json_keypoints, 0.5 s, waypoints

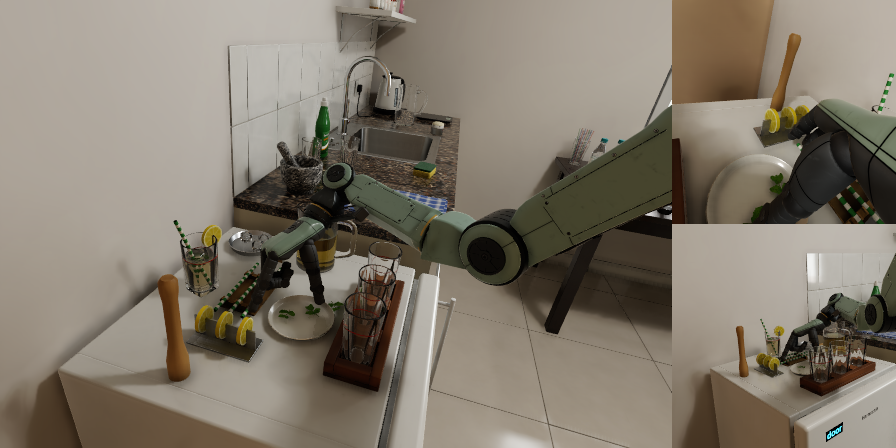R 631 -108 46, -15 35 -92, 73 67 13, 81, tips 20 -12 148, 20 125 148, 8 52 90, -13 48 80. Camera 407 459 527, 22 -87 -45, -95 -29 9
{"arm": {"points": [649.1, -149.7, 156.7, 593.5, -141.7, 39.2, 667.7, -74.2, 52.3], "thumb": [19.5, -11.6, 147.9], "index": [19.8, 125.0, 148.4], "middle": [8.1, 52.3, 89.7], "ring": [-13.3, 48.3, 79.9]}}

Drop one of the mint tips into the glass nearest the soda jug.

{"arm": {"points": [630.0, -150.3, 168.3, 585.8, -136.1, 51.8, 649.0, -100.5, 54.8], "thumb": [19.6, 10.0, 148.9], "index": [19.9, 106.1, 150.2], "middle": [8.1, 52.2, 89.4], "ring": [-13.3, 48.2, 79.9]}}
